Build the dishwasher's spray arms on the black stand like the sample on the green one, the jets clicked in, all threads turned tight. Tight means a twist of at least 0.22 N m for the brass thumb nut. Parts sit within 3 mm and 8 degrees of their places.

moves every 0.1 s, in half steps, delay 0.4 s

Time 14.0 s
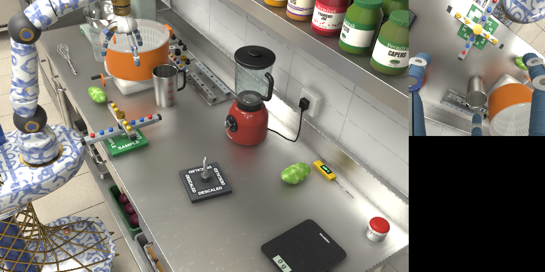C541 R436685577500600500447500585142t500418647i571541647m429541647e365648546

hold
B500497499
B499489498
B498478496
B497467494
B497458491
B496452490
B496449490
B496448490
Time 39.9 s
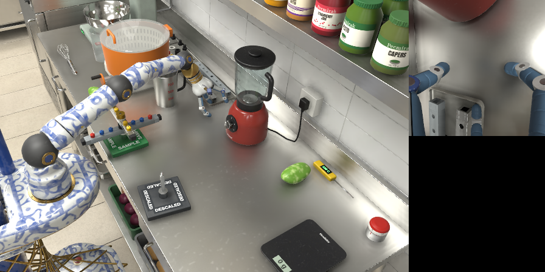C541 R519767609552585494415552506092t500446647i547527646m453526646e429708556

R484502461501518513500m507501501
R482502462504518513500m508500501
R482504462504520513500m508500500
R482504462502520514500m508500500
R481504464503520516500m508499500
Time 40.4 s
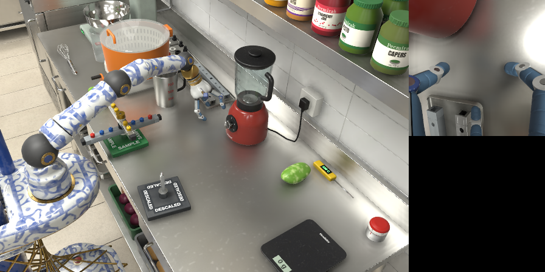C541 R515768602544589490413545519095t500446647i547527646m449528646e429702552

R481504464506520516500
R481504464506520516500
R479504465506518516500m506498500
R479504465505518514500
R480504469506516513500
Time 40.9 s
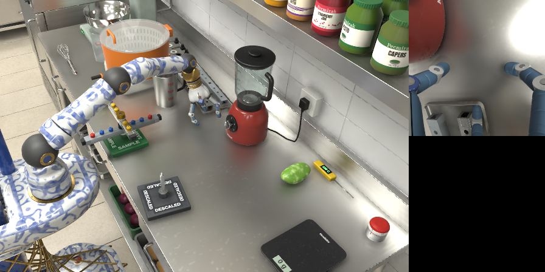C541 R509768592531594487413534536093t500446647i547527646m453528647e430696548

R483502475505512512500m505498500
R487502482504508507500m504497500
R491502487503506506500
R495500491m503497500
hold
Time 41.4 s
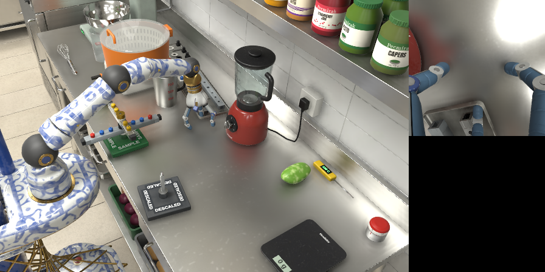C541 R503770584517598490417520552092t500446647i547527646m455528647e431690541

hold
hold
Rm503498500
hold
R500500497
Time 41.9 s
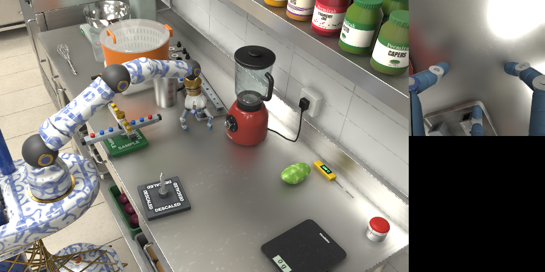C541 R501770581512599492418515556092t500446647i547527646m454527646e431688538

R497502494503504503500
R493504490503506506500e497496497
R488504484505508509500
R483504478507510510500
R479504471508512512500m506498501
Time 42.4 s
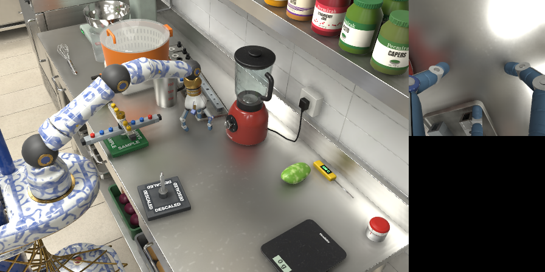C541 R501770581512599492418515556092t500446647i547527646m454527646e432688538

R473504467508510512500m509497501
R474502465507508510500m510496501
R479502465504504507500m509497501
R482502465501498504500m509497500
R486500464499492501500
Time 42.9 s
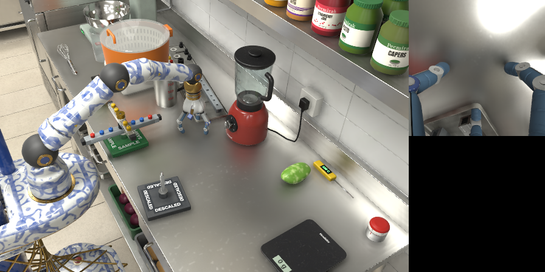C541 R497771577504600498423505564095t500446647i547527646m449528646e431684535

R489500464499488501500
R494500463499486501500
R498500462499486501500
R501500462500484500500m505498500
R505500461500482500500
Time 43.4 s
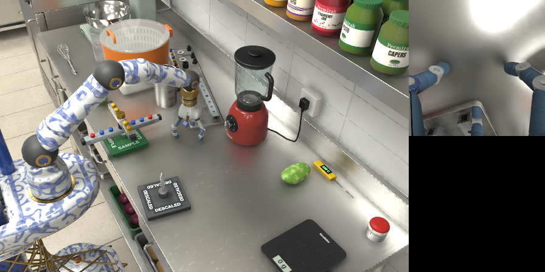C541 R492771568500600500422500563092t500446647i547527646m454527647e430677528

R508500461500482500500
R512500462499482501500m504498500
R515500463499482501500
R513500467499484499500m503498500
R512500471499488499500
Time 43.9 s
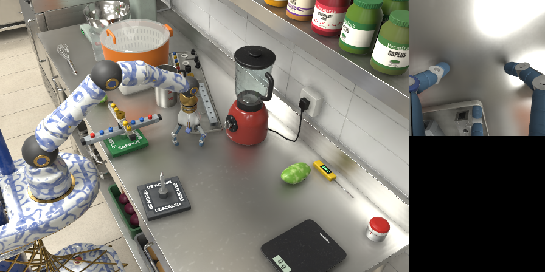C541 R492771558500600501414500551091t500446647i547527646m455527647e429674522

R508500479500492500500
R507500483500494500500
Rm503498500
hold
hold
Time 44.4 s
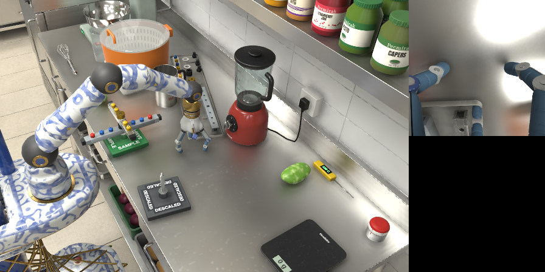C541 R494771550500600500408500539092t500446647i547527646m454527647e430673517

hold
R502500490497498500500
R504500483
R507498472496496496500
R509498462493494495500m505497500
R511496452492492497500m506496500
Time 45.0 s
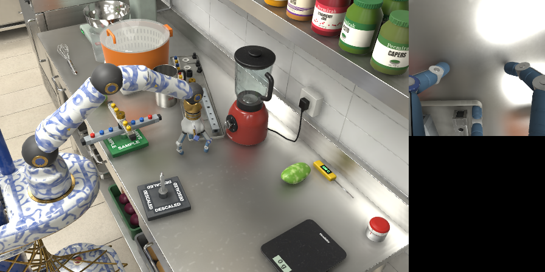C541 R495771549500600500407500537092t500446647i547527646m454527647e430673515

R516496448490492495500
R517496444490492495500
R514496444490494498500m507497500
R514496444489494499500
R513496445489496499500m507497500
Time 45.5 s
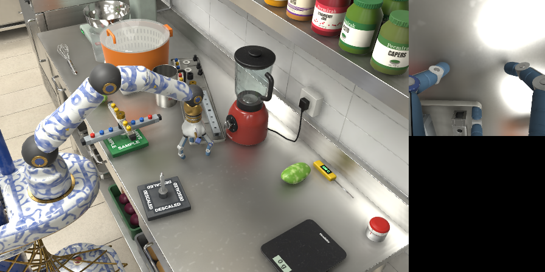C541 R497771541502600496406503533093t500446647i547527646m451528647e430672513

R513496445490496498500m507497500
R513496445490496498500
R512496444492498500500
R512496444493500498500m506498500
R510496445492500497500
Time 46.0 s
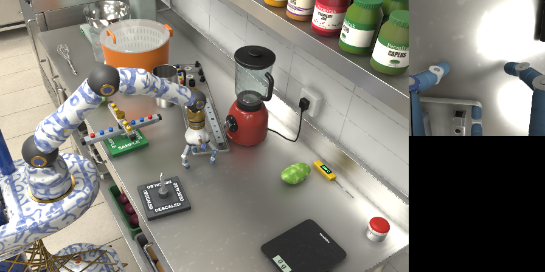C541 R500769527505599488404508527092t500446647i547527646m453527646e430671510

R510496445492500497500
R510496445493500498500
R512498444493500498500
R512498444495500497500m504499500
R510498445495500497500
